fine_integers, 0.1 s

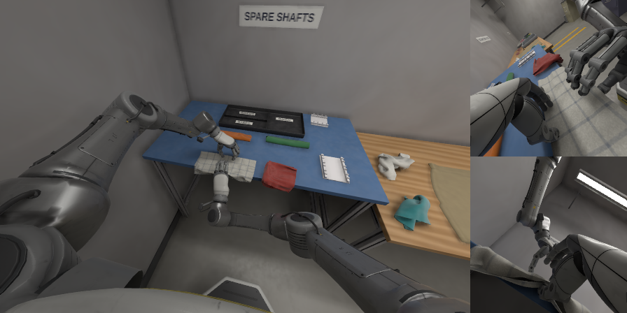R 607 188 27, 93 12 -34, 34 5 94, 44, tips 13 19 134, 25 78 135, 6 80 135, -11 80 131. L 706 179 18, 0 -3 -100, 0 100 -3, 44, tips 14 -21 135, 25 -81 135, 6 -81 135, -11 -81 132. Base. Head 12 46. Camera 135 19 635, 68 14 -72, 21 -98 0
60748,18793,2660,13784,15725,10990,4428,1333,1855,13389,2514,7828,13513,627,7977,13519,-1122,8047,13147,70603,17947,1751,54,31379,-502,4386,1363,-2077,13457,2500,-8097,13543,636,-8068,13515,-1120,-8146,13171,0,0,0,2094,8018

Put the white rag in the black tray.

60702,18644,2437,13841,15661,10924,3672,1433,2255,13389,2514,7428,13513,627,7477,13519,-1122,7547,13147,70578,17959,1478,68,31402,-576,4456,1318,-2096,13406,2499,-8112,13540,635,-8074,13512,-1118,-8151,13167,-11,-24,1,2094,8009
